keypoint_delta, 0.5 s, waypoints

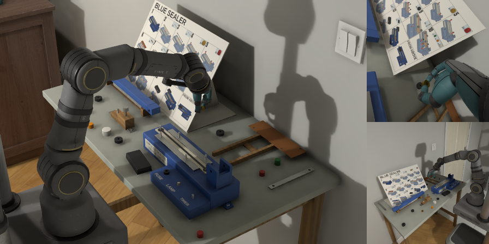R 53 904 1481, 0 100 0, 45 0 89, 5, tips 15 26 90, 15 49 92, 6 38 53. Base. Camera 1018, 0 54 84, 100 0 0

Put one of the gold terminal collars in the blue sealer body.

R495498499503499504498499496t500504499i500495498m500500501 B406539500
